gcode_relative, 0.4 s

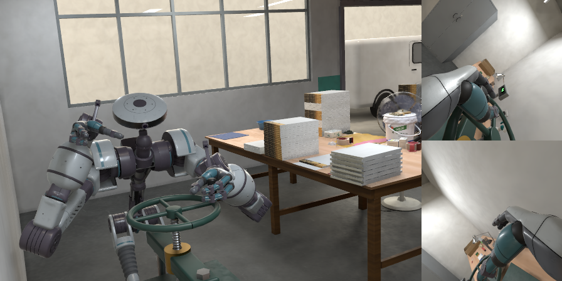R 616 -270 1371, 88 43 -20, 46 -88 14, 119, tips 21 -14 152, 30 130 154, 6 130 155. L 920 -59 1216, 45 -88 -10, -89 -46 5, 21, tips 22 -35 153, 30 -78 155, 6 -76 155. Camera 2038 -535 1596, -89 41 -19, 43 90 -7

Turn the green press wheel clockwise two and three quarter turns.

T1 G91 G1 X0.0 Y0.1 Z0.0
T2 G91 G1 X0.0 Y-0.6 Z-0.6 A0.0 B0.0 C0.0 S6.7
T2 M100 (thumb) 0.1 -3.9 0.1
T2 M100 (index) 0.0 5.1 0.1
T2 M100 (middle) 0.0 6.8 0.1
